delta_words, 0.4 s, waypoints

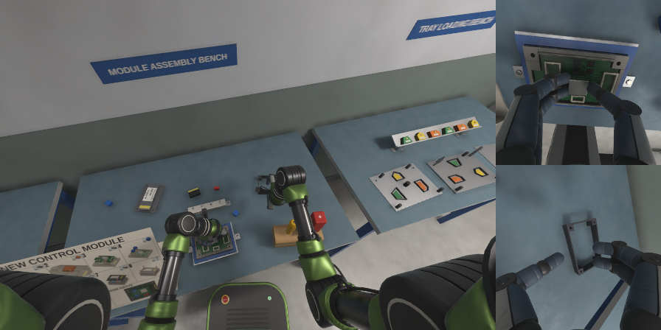R 91 778 419, -17 80 58, 14 -56 82, 38, tips 0 -28 129, 12 27 131, -12 27 131. L -137 839 227, 0 100 -1, 96 1 27, 22, tips 0 20 145, 12 -20 146, -12 -20 146. Base. Camera 884, 0 82 58, 100 0 0

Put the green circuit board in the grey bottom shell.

R away 1 close 1t500500500i500500500m500500500 L right 0 tipaway 0 open 1t500501500i500499500m500499500 B500500500
